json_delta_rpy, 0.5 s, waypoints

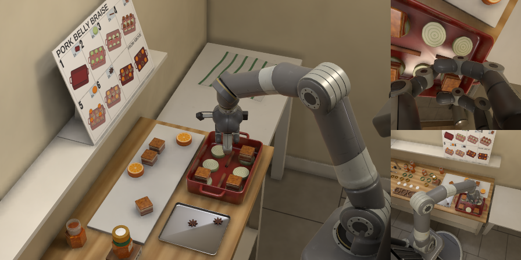R 605 -115 110, 13 -20 -97, 58 -78 24, 58, tips 0 -43 176, 30 -21 141, 0 38 178, -30 -21 141. Base. Camera -219 1076 1376, 48 -59 -65, -78 -62 -1

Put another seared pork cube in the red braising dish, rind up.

{"arm": {"position": {"x": 91.8, "y": 67.4, "z": -0.5}, "rotation": {"roll": 0.7, "pitch": -0.2, "yaw": 35.7}, "thumb": {"thumb_x": 0.0, "thumb_y": 0.4, "thumb_z": 0.0}, "index": {"index_x": 0.0, "index_y": -0.2, "index_z": 0.4}, "middle": {"middle_x": 0.0, "middle_y": -0.1, "middle_z": 0.1}, "ring": {"ring_x": 0.0, "ring_y": -0.2, "ring_z": 0.4}}, "base": {"forward": 0.1, "left": 0.0, "turn_left": 0.0}}
